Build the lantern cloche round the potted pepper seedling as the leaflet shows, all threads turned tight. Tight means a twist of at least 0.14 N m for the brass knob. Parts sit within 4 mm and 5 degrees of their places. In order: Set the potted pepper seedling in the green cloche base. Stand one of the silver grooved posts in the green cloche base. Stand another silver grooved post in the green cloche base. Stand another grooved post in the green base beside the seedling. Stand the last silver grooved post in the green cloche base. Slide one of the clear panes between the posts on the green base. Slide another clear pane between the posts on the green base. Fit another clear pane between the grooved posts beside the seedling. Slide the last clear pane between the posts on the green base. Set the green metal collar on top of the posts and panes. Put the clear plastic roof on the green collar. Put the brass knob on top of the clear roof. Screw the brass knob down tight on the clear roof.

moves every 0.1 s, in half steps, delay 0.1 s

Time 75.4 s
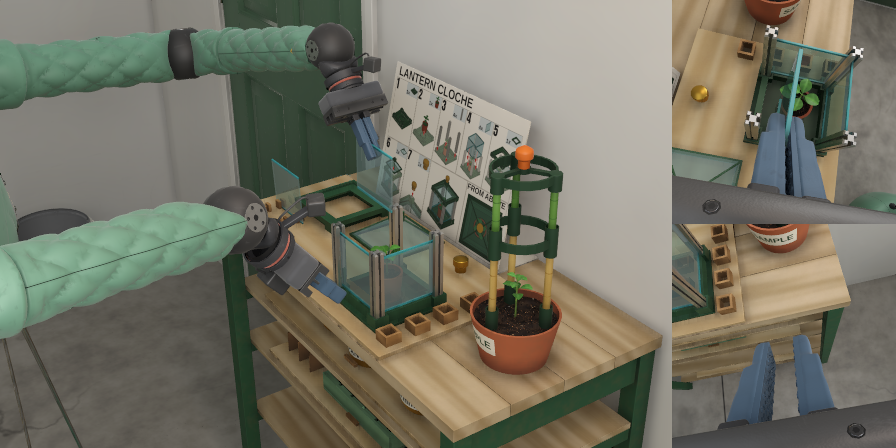C527 R496675547557574534551500414016e378610438 L518666645533577445414500449002e417652762

L562488444500498500500
L550500455
L531512474
L512520488
hold
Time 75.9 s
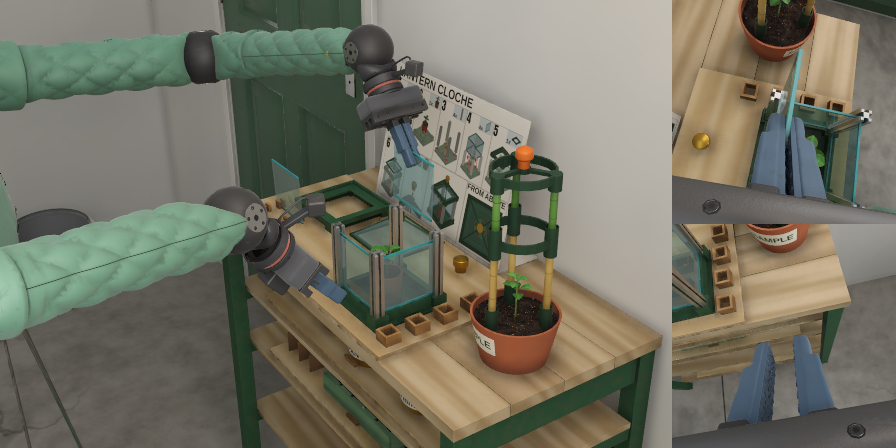C527 R496675547557574534551500414016e378610438 L532667633533577446415500448002e425652750

L497502502
hold
hold
L497502499
L498506501
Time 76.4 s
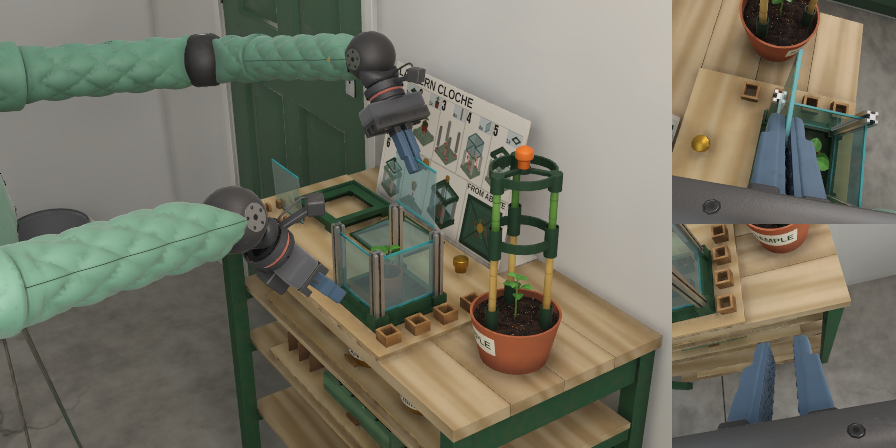C527 R496675547557574534551500414016e378610438 L532668632533577446415500448002e425652749

L498506501
L498502501
L499500498
L499500498
L499500498501500502500
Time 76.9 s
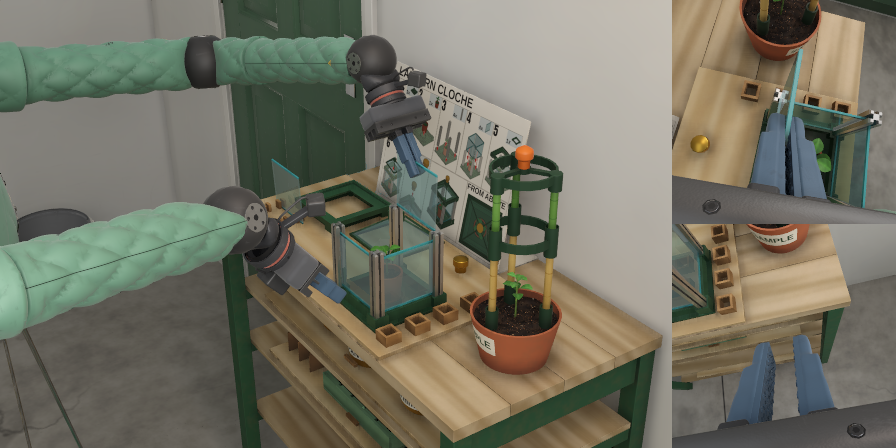C527 R496675547557574534551500414016e378610438 L532670632533577446415500448002e425653749

L497500499
L497504502499500498500
L496510505496500498500
L494520506495500496500
L494530506495500496500
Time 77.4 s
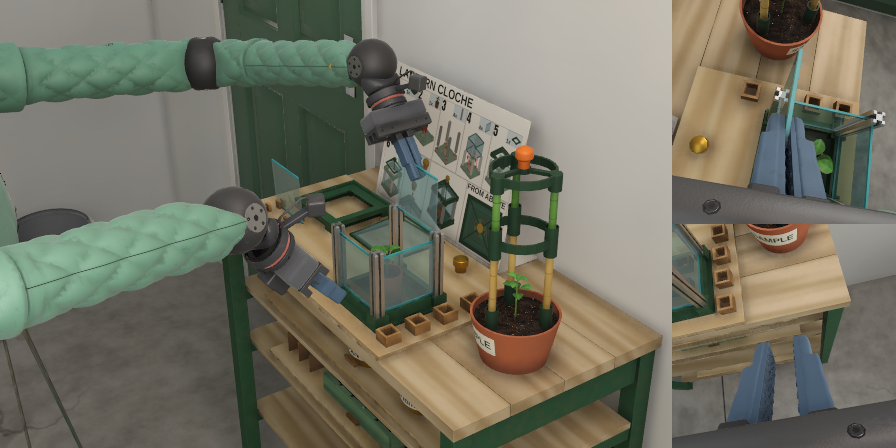C527 R496675547557574534551500414016e378610438 L532672632534576445415500448002e424656750

L494542506496500498500
L496550505
L497562502e498532492
L497564502
L497564502
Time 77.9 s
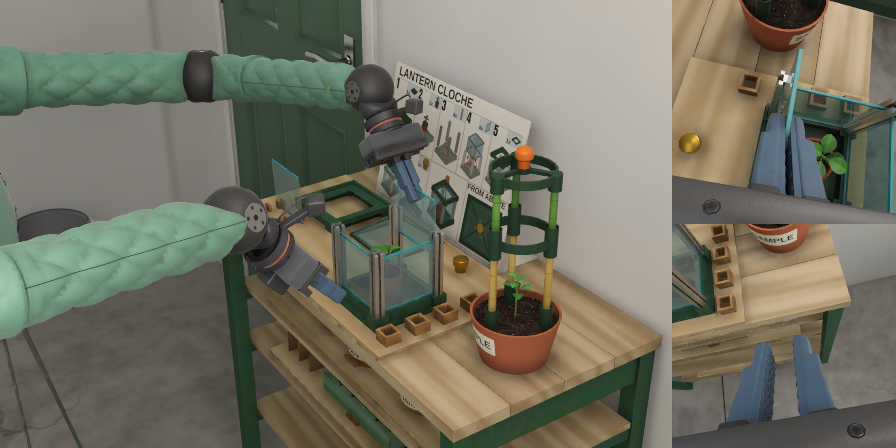C527 R496675547557574534551500414016e378610438 L532686633535575443415500448002e422663751

L497562502
L498548501
L497538502
L497524502
L497512502
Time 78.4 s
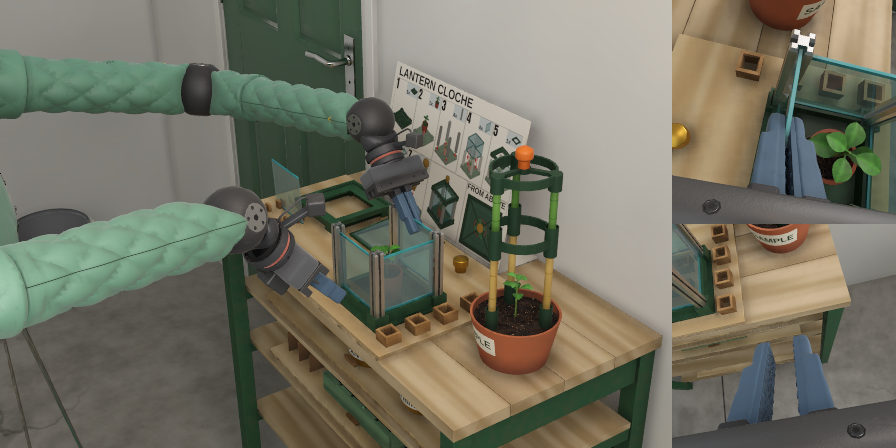C527 R496675547557574534551500414016e378610438 L532700633535575443415500448002e420670751

hold
hold
L497500499500500500514
hold
hold
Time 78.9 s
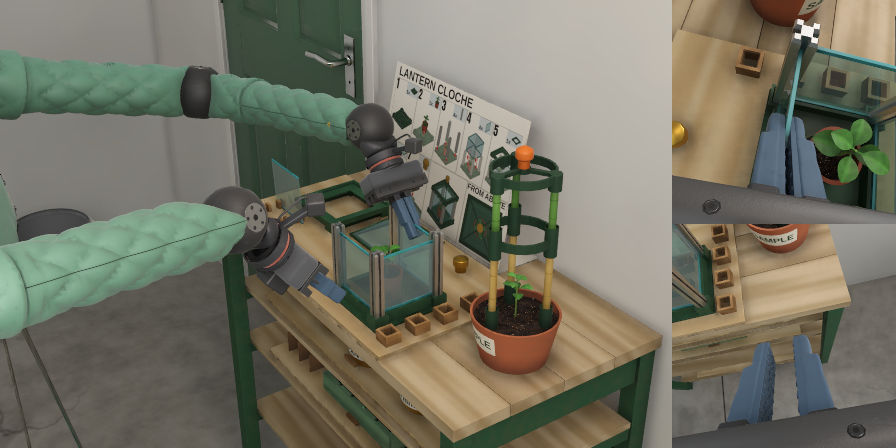C527 R496675547557574534551500414016e378610438 L531701633535574443415500448012e420671751

L498496501
L498494504
L492484510
L485472518
L480452529
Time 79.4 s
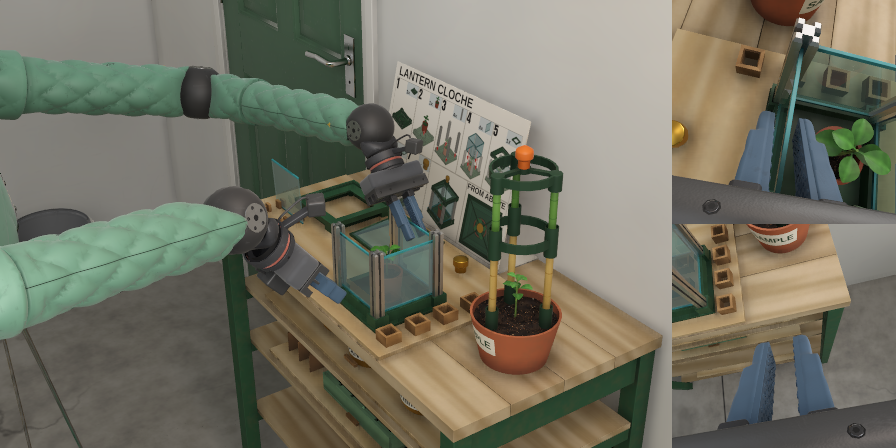C527 R496675547557574534551500414016e378610438 L531701634535575443415500448016e420671751

L475436536500500500503
L468430540
L462438544
L450460561503500501500
L441478573
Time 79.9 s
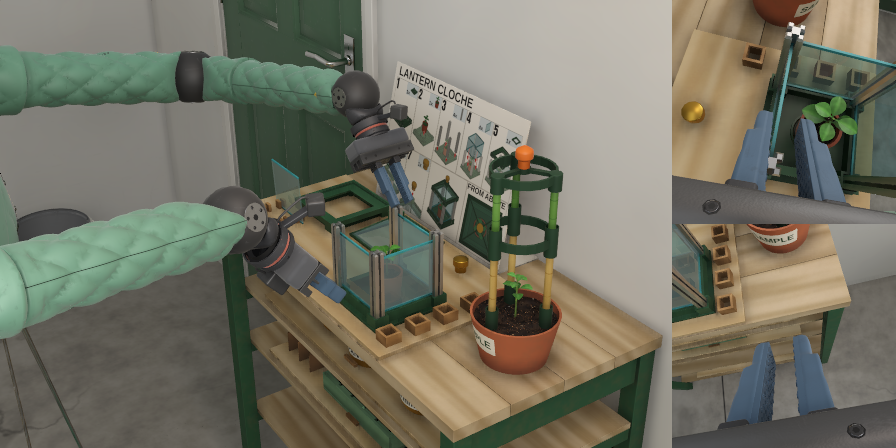C527 R496675547557574534551500414016e378610438 L523686644535575443415500448019e413663764

L433496583503502501500
L433504585
L434508587503500501500
L434512587
L433512583e430504559
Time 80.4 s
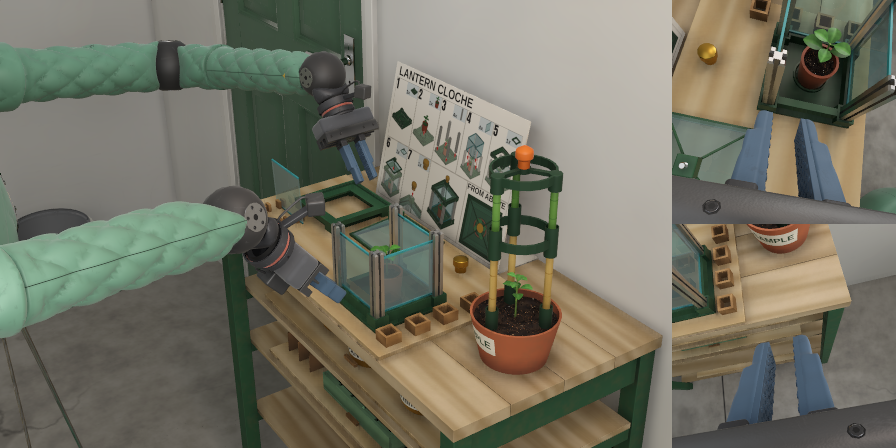C527 R496675547557574534551500414016e378610438 L507686665535576445415502448019e395664783

L433512585503500501500
L433508585
L433510585503500501500
L434512587
L434510584502502499500
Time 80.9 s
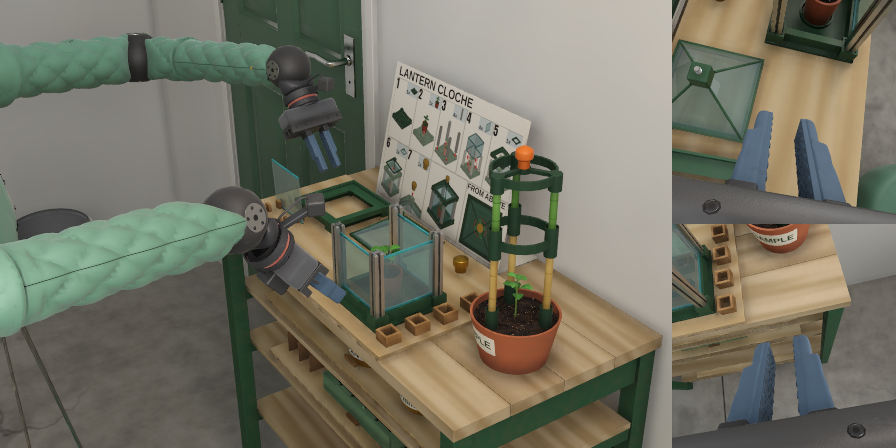C527 R496675547557574534551500414016e378610438 L490689687535577447415503448019e373664798

L433512585503502501500
L434512584503500501500e416488542
L435512586503500501500
L434514584
L441516573
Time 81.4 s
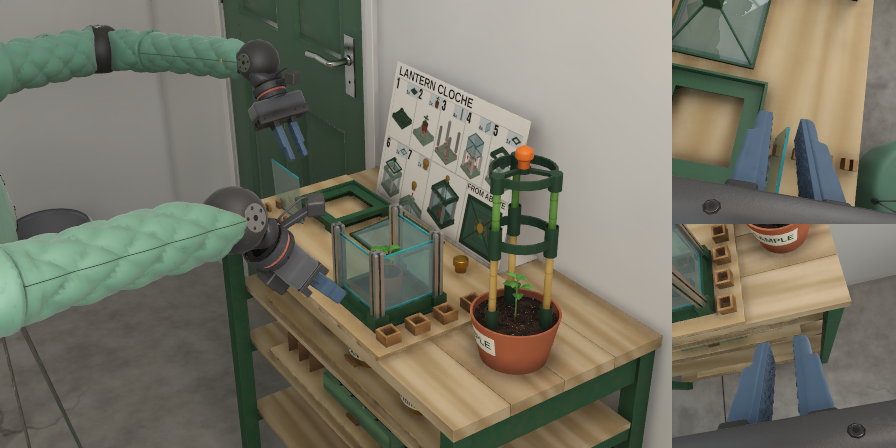C527 R496675547557574534551500414016e378611438 L473693709535578449415504448019e348662810

L453520557502500499500
L471522537
L488524514
hold
hold
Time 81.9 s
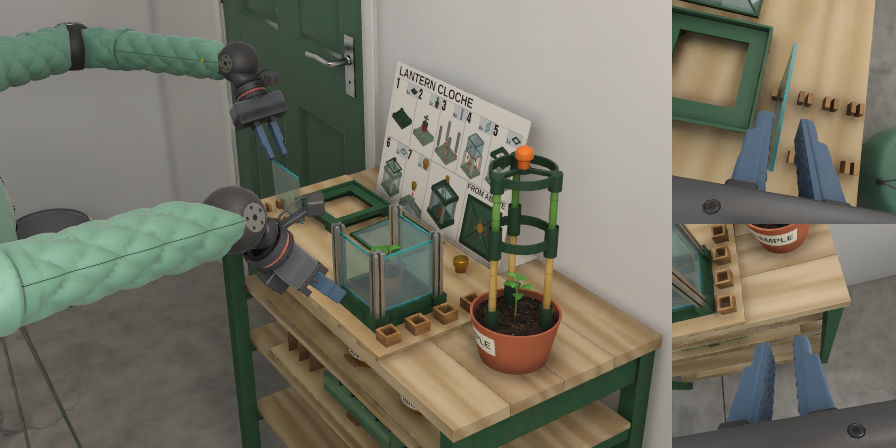C527 R496675547558574534551500414016e378611438 L465699719535579449415505448019e338663812

hold
L496498500
hold
hold
hold
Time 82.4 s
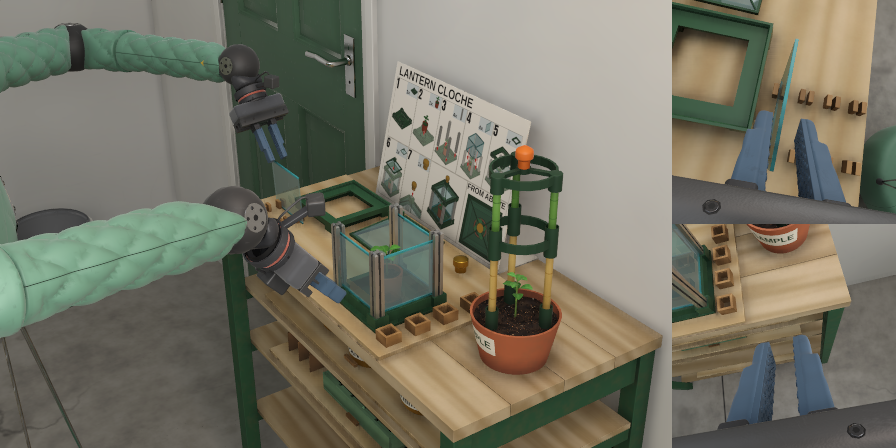C527 R496675547557574534551500414016e378611438 L465699719535579449415505448019e337662812

L500498500
hold
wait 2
L501506495
L506518487
L511528479
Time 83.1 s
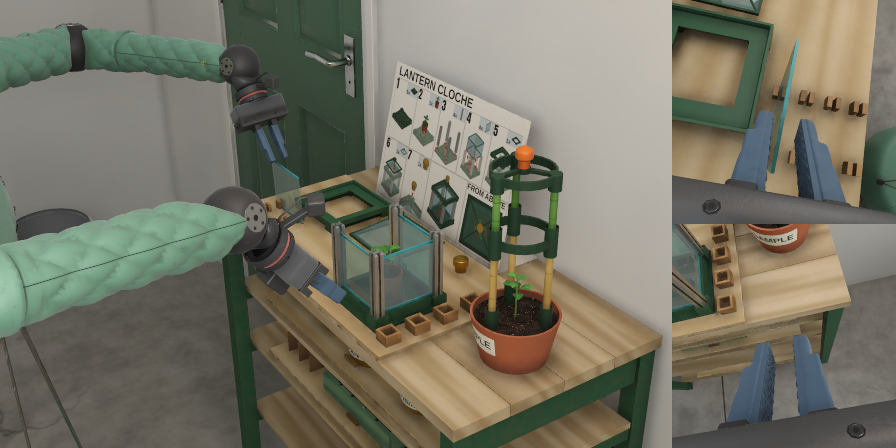C527 R496675547558574534551500414016e378611438 L466700718535579449415505448019e339664812

L513532478501500502500
L510528482
L507520489
L503510493
hold
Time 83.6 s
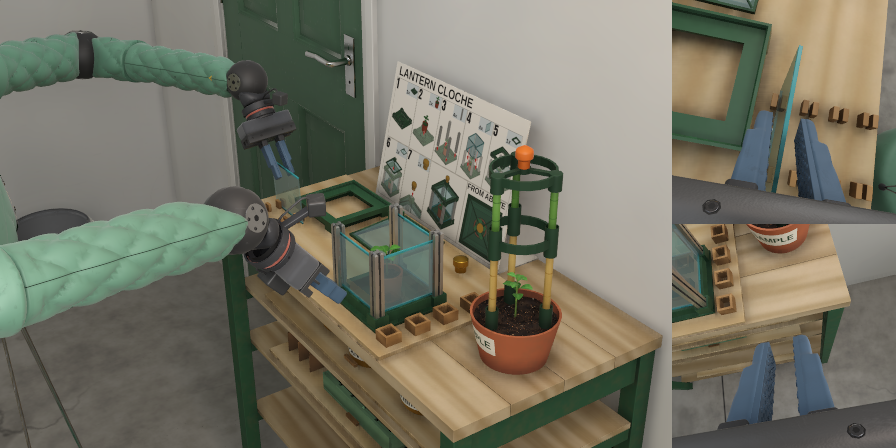C527 R496675547557574534551500414016e378611438 L469707714534579450415504448019e344667810

hold
L498496501499500498481
hold
L497498502500500500500
hold
